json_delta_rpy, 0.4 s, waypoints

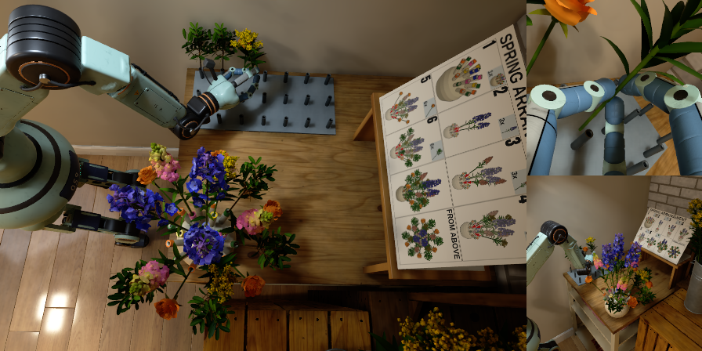R 588 251 151, 71 69 -12, 70 -71 12, 8, tips 0 -7 144, 11 6 146, -13 8 147. Base. Camera 589 -324 955, 4 32 -95, 100 1 4

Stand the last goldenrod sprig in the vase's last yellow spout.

{"arm": {"position": {"x": -129.1, "y": -101.1, "z": -0.8}, "rotation": {"roll": -2.6, "pitch": -6.3, "yaw": 4.6}, "grip": 0.00, "thumb": {"thumb_x": 0.0, "thumb_y": 7.3, "thumb_z": -3.6}, "index": {"index_x": -3.3, "index_y": -6.7, "index_z": -2.6}, "middle": {"middle_x": 2.1, "middle_y": -6.5, "middle_z": -2.0}}, "base": {"forward": 0.0, "left": -0.1, "turn_left": 0.0}}
